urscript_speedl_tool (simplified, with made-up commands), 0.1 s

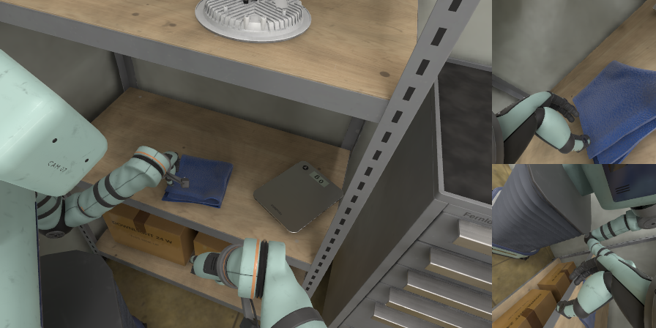R -17 598 260, 18 94 30, -95 9 30, 41, tips 12 13 104, 18 66 105, 3 66 106. L -158 701 578, 1 99 11, -7 11 -99, 34, tips 13 -16 104, 17 -63 105, 4 -62 105. Camera 752, 5 74 67, 100 -6 0

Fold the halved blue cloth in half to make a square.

right: speedl(in_tool([0.000, 0.000, 0.000, 0.00, 0.00, 0.00]), a=5)
right: rq_move(127)
right: set_thumb([0.000, 0.000, 0.000])
right: set_index([0.000, 0.000, 0.000])
right: set_middle([0.000, 0.000, 0.000])
left: speedl(in_tool([0.005, 0.019, 0.012, -0.01, 0.01, 0.09]), a=5)
left: rq_move(147)
left: set_thumb([0.000, 0.000, 0.000])
left: set_index([0.000, 0.000, 0.000])
left: set_middle([0.000, 0.000, 0.000])
